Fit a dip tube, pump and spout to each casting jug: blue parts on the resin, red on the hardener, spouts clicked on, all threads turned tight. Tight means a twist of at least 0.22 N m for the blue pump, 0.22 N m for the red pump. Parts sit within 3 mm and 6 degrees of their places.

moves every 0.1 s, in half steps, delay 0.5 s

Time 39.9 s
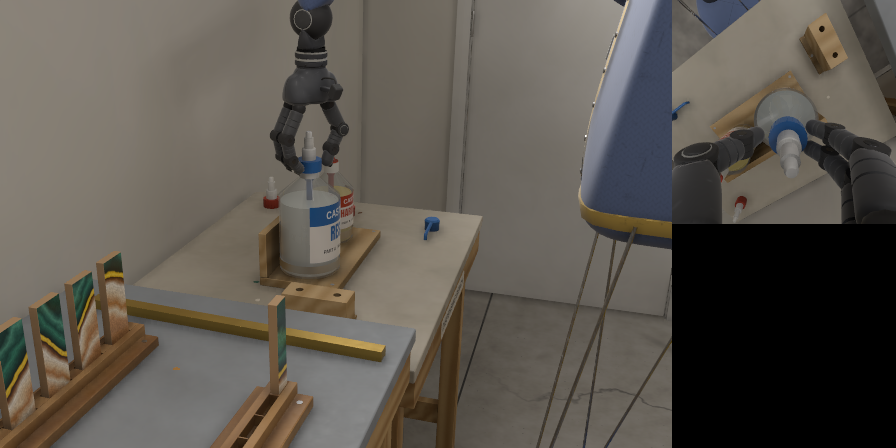C520 R489608612500600499429500430052t500462676i515537678m485537678e550481692

R499498496502398500500e497474478
R499498496502398500500
R499496494500398500500e499472478
R499498496500398500500
R499498496500400502500e501472478
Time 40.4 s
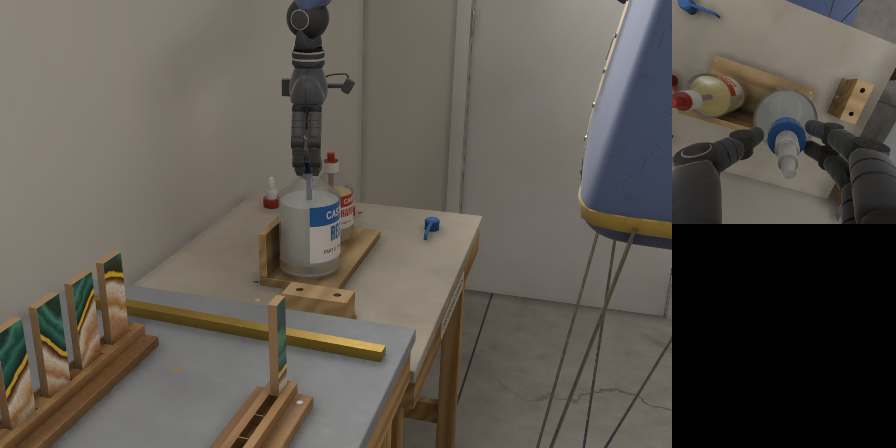C520 R488608613501600500503500400052t500462676i515537678m485537678e550474689

R501498496500398502500
R501496496500398500500
R501496494502400500500e499474476
R503498495502400500500
R503498495500398500500e502472473
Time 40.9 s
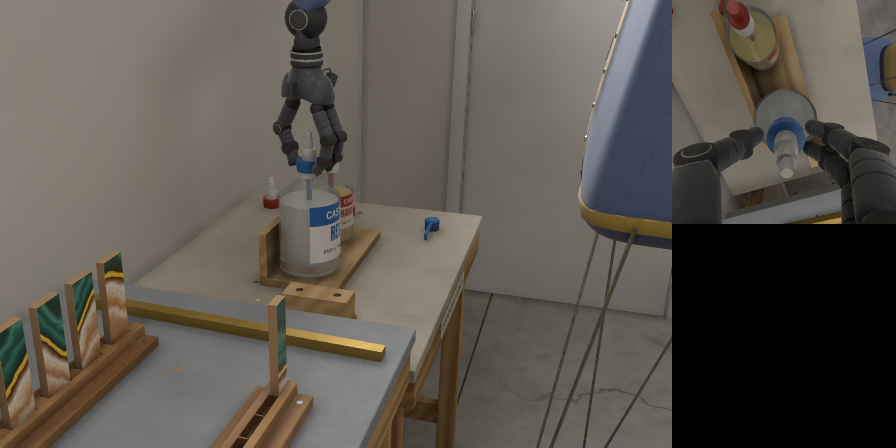C520 R487608612501600500587499451052t500462676i515537678m485537678e550465681

R503498495500398500500t500503500i500496500m500496500
R501496496500404500500t500504500i500495500m500495500e498518516
R501496496500418500500t500504500i500495500m500495500e496546543
R502500502500450500500t500504500i500495500m500495500
Rt500504500i500495500m500495500
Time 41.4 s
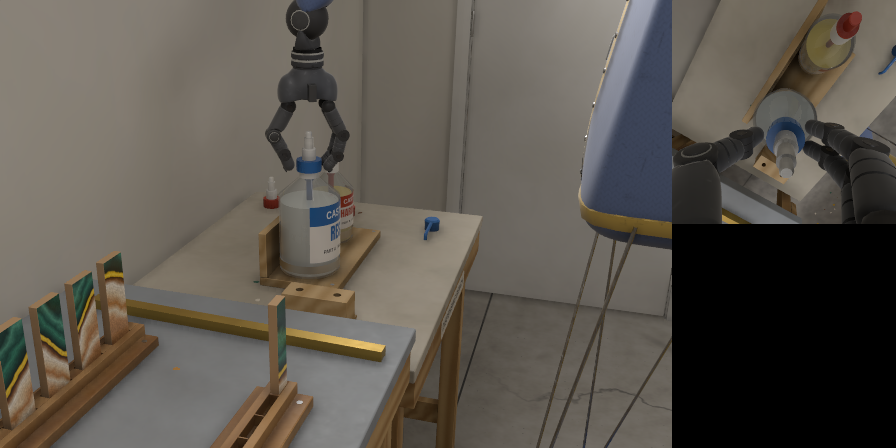C520 R487608612500600501592499540052t500462676i515537678m485537678e550457675

R501496494t500499500i500495500m500495500
R501498494500506500500t500501500i500499500m500499500
R501498496500532500500t500506499i500495499m500495499
R500498498500564500500t500512497i500490497m500490497
R500498498500588500500t500516495i500487496m500487496
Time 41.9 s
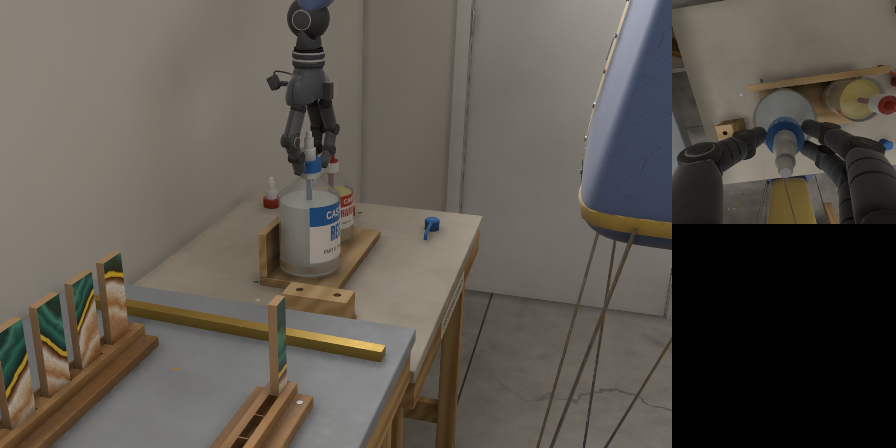C520 R488608612500600500546500589042t500466676i515531678m485531678e550460678

R500498498500598500500e495536525
R500498498498602500500i500487496m500487496
R502498498500602500500t500515496e499530524
R502498500500602500500
R500498500500602500500i500487497
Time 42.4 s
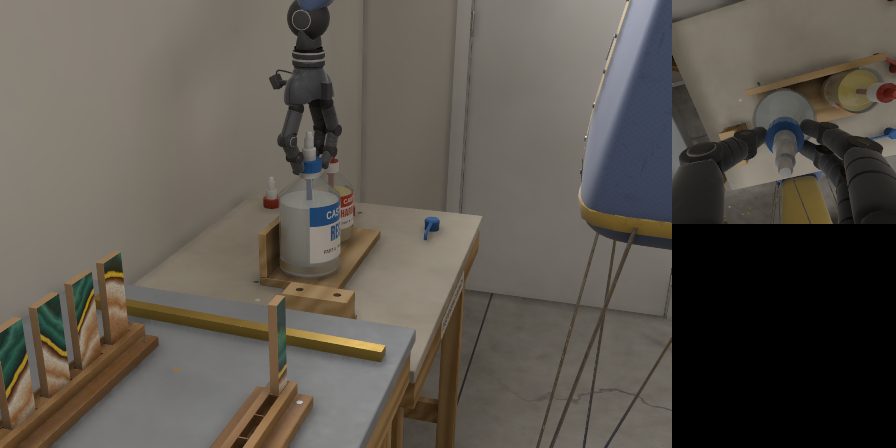C520 R488608612500600500571500570039t500468676i515530678m485529678e550464681

R502498500500600500500e499532520
R502498500500602502500
R502498500500602502500e498528516
R502498500500602500500
R502498500500600500500e497520508
